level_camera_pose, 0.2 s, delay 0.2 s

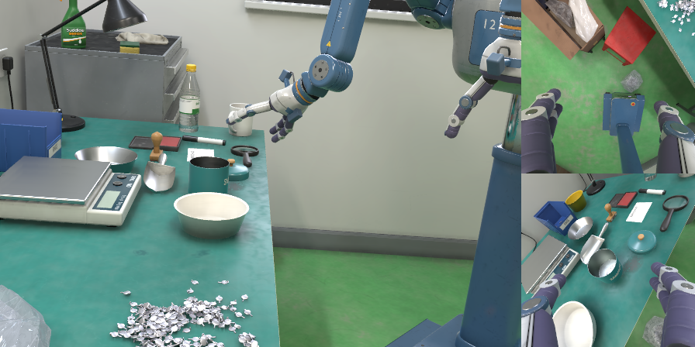R 17 367 1439, -63 65 42, 74 33 59, 121, tips 0 -70 146, 12 68 147, -12 68 147. L 366 222 903, 0 100 0, -72 0 70, 126, tips 0 75 145, 12 -74 147, -12 -74 147. Camera 551, 3 32 95, 100 -8 0
R504592610437565542574533559121t500500500i500500500m500500500 L591556476500600500428500570126t500500500i500500500m500500500

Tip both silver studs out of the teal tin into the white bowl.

R500599614424554536555525580120
